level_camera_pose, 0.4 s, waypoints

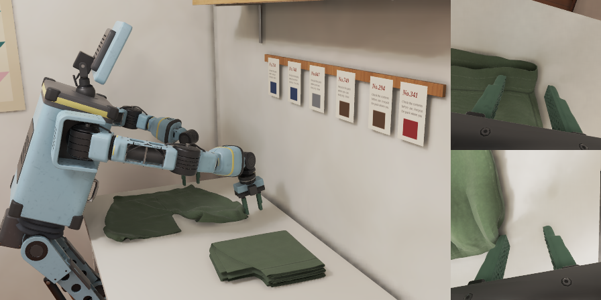R 89 775 1943, 17 98 6, 92 -18 34, 48. L -180 773 2293, 0 100 1, 93 0 36, 55. Base. Camera 1589, -1 26 96, 100 3 0
R522694736517598506592482534048 L455693823500600501593500536055 B500500500

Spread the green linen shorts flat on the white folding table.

R514694733508600503593491535048 L455694823500600501593499536055
